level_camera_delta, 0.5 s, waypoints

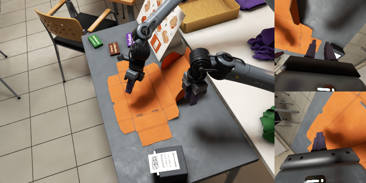R -148 942 743, -36 89 -29, 33 41 85, 0. L 119 856 607, -11 99 -5, 42 0 -91, 30. Base. Camera 1052, -9 79 61, 99 11 0

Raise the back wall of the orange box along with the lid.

R500500502500500500500 L500500501500500500500 B494531511
